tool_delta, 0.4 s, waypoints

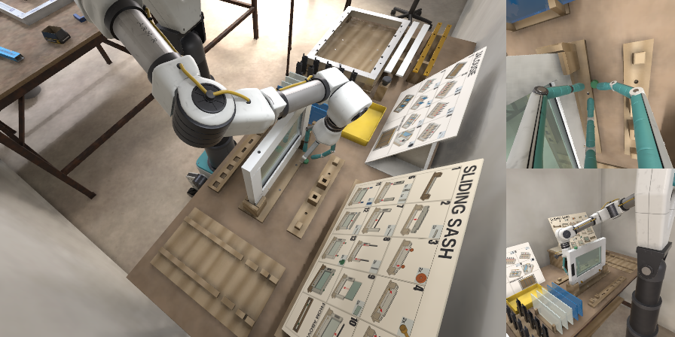R 141 729 475, -22 97 13, 29 19 -94, 29, tips 0 -21 199, 18 10 200, -18 11 199. Base. Camera 1590, -6 86 51, 100 7 0

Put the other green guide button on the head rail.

R507507534500500501501t500500501i500500500m500499500 B500500500
